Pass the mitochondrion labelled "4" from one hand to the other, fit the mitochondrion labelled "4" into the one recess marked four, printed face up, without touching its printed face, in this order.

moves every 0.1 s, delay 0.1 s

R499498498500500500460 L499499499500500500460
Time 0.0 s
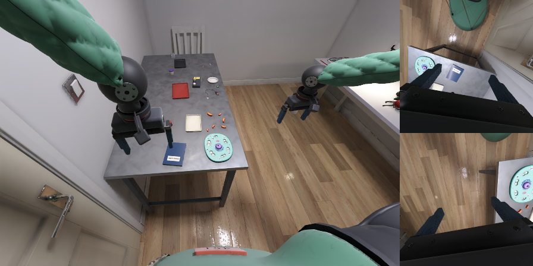C549 R607637387500600500402500482110e676516302 L466601322500600500402500482110e409438285

R499498498500502501460 L502502503500501502460e503508516
R499499498500504503460 L507507509499504505460e508514528
R499501498499509507460 L514515520499508510460e513526549
R498503498499514512474 L521522533499511515460e519540567
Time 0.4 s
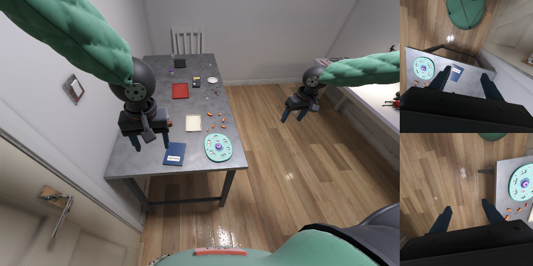C549 R607637387497600500401497486060e677517302 L468603325495600499401495486064e411440290

R496504499500519516500 L524527542499513517466e539541568
R496505498501523518500 L525527545500514515500e556534554
R497502497502522518500 L521522538501513512500e553528540
R498499495503516513500 L513513523501508508500e528524528
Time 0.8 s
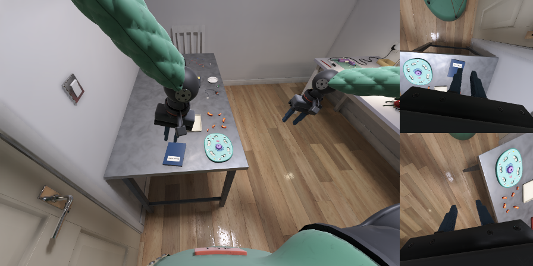C549 R606640386474597504405474515044e685532290 L478614342473596501404473505019e425454312

R498497495502510507500 L504506512501505504500e506520521
R496496495502507505500e505534486 L500505509501503502500e498519519
R496498497502506505500e505548482 L500506512501503501500e503518518
R499501497502506505500e502560478 L503507512501503502500e510516515
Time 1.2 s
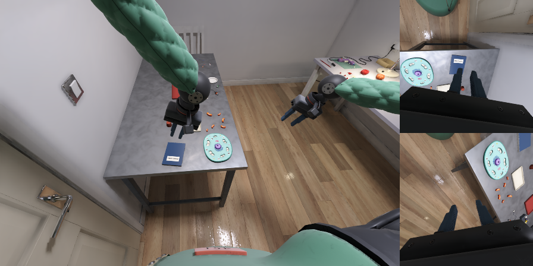C549 R603640387464592512412462528044e690554279 L480618349467594504407466511019e430461321

R503502496502507505500 L506505512501504502500e514512512
R502502497502507506500 L508505510500504502500e513512512
R500499498502507505500 L506504509501503502500e506515513
R497498499503509506500 L504506513501504502500e497523519
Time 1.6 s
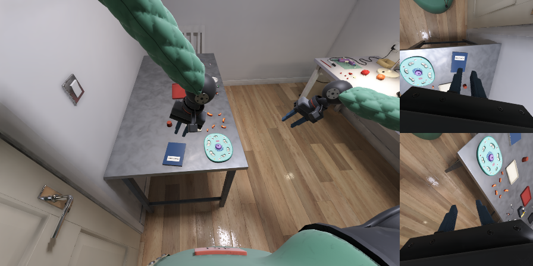C549 R604641387458589519419454536044e689580267 L483621355464593506409463516019e434466325

R495499500506514510500 L506512522501506503500e487539530
R496501501508519514500 L509516531501508503500e489547534
R496504502510523515500 L513520538501510503500e487555536
R495505505510524515500 L515520543501511502500e484561536
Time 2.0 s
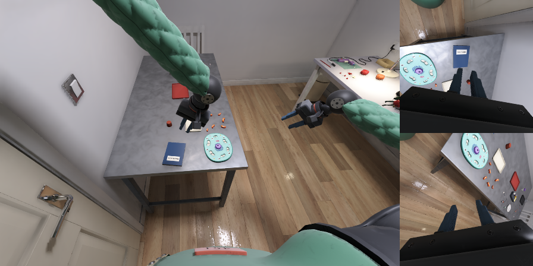C549 R603642388451580536436440547044e688594257 L487626365461592510412460524019e430477334

R488509507507522514500 L515523546501512501500e482565534
R479512512502518511500 L513523546501512499500e487560527
R471515514496512508500 L511521543500511498500e497547520
R467515515492506507500 L509517537500509498500
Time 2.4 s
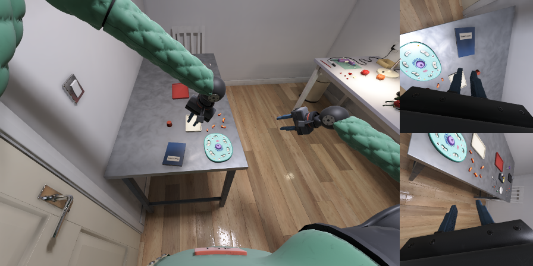C549 R595648393451568555465428559044e680614251 L494637387463591517418460540019e421505348

R468514514489503506500 L508513531500508498500
R467515513487502507500 L507512528499507497500e499530510
R465514513487501508500 L506511527499507496500e489540511
R462515514486500509500 L505512528499507496500e491542511
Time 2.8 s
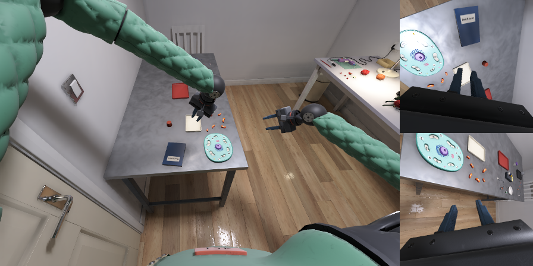C549 R584654398447571546474435571044e678617262 L497642398467593518421463548019e421512350

R458516517484501510500 L505514531498507496500e499535509
R453519520483502513500 L507515535497508495500e505534509
R449521523482503517500 L507516537497509494500e503535508
R448520523483505519500 L506516538496509493500e504538508
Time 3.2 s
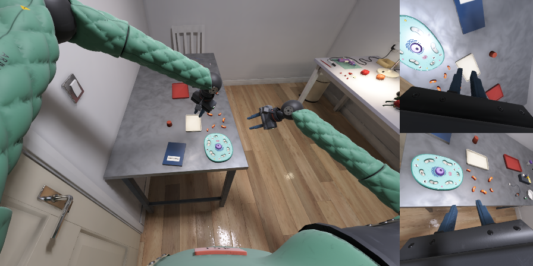C549 R563664408433569528488452587044e660637282 L500650414477596517425471559019e418528354

R448519522484506519500 L505516537495508493500e504541507
R449519520485506518500 L505515537495508493500e506542506
R451518517486506515500 L504514536495508493500e510543506
R455518514487505513500 L504513534494508492500e514544506
